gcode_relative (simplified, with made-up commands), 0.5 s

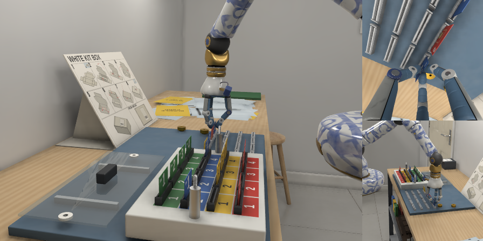R 494 -257 55, 1 1 -100, 100 0 1, 7, tips 0 -12 146, 10 6 147, -10 6 147. Base. Camera 360 818 298, 21 -95 -21, -97 -22 2

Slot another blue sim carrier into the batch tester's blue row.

G91 G1 X-1.2 Y5.1 Z40.6 A0.0 B0.0 C0.0 S0.0
M100 (thumb) 0.0 4.1 -1.8
M100 (index) -5.7 -3.4 -3.0
M100 (middle) 5.0 -2.7 -2.2
